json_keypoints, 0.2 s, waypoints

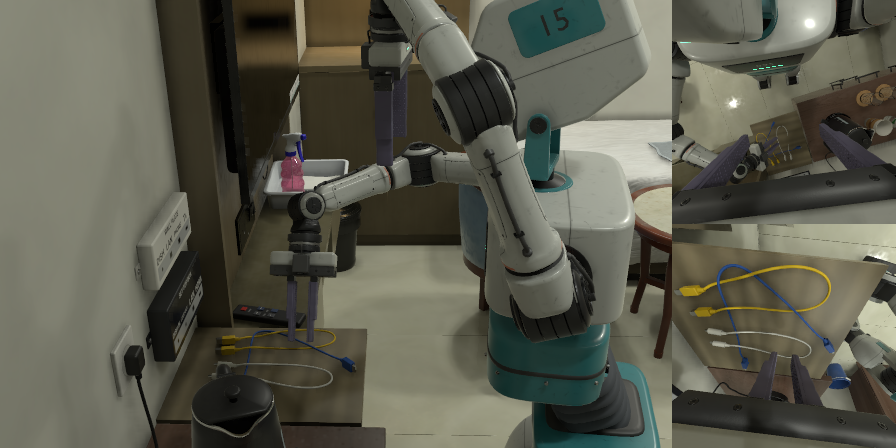R 503 -50 72, -6 53 -84, -99 -11 0, 26. L 304 29 508, 0 0 -100, 0 100 0, 128. Base. Camera 108 1191 909, 22 -88 -42, -97 -23 -4
{"right": {"points": [509.7, -113.9, 173.0, 525.5, -47.4, 71.7, 480.2, -52.5, 71.5]}, "left": {"points": [303.8, 28.8, 628.4, 303.6, 102.6, 508.3, 303.8, -45.4, 508.5]}, "base": [0.0, 0.0, 0.000]}

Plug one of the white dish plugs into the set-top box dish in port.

{"right": {"points": [517.2, -100.9, 178.3, 552.3, -41.5, 77.6, 507.6, -32.7, 77.5]}, "left": {"points": [303.9, 29.1, 628.5, 303.8, 102.9, 508.4, 303.9, -45.1, 508.6]}, "base": [0.2, 0.1, 0.000]}
